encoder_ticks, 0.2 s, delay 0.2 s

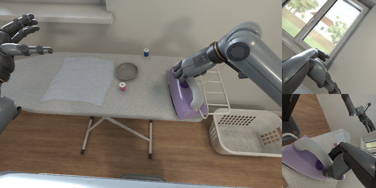R joints 25 57 -21 127 82 -78 -60, 499 -150 1001, 39 -2 -92, -27 95 -13, 26, tips 17 22 124, 25 64 125, 6 65 125, -14 65 121. L joints -33 48 15 131 -10 5 135, 484 324 1175, 63 -78 -7, -75 -58 -31, 96, tips 17 13 122, 29 -106 124, 6 -107 125, -18 -107 121. Torso joints 689. Camera 121 4 1432, 56 3 -83, 6 -100 0
2332,2699,1807,3493,2986,1161,1366,26,17,22,124,25,64,125,6,65,125,-14,65,121,1668,2597,2222,3538,1933,2100,3587,96,17,13,122,29,-106,124,6,-107,125,-18,-107,121,689

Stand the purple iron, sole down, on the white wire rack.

2332,2699,1808,3493,2987,1161,1365,19,17,24,124,24,55,125,6,64,124,-14,65,121,1668,2597,2222,3538,1933,2099,3587,96,17,13,122,29,-106,124,6,-107,125,-18,-107,121,689
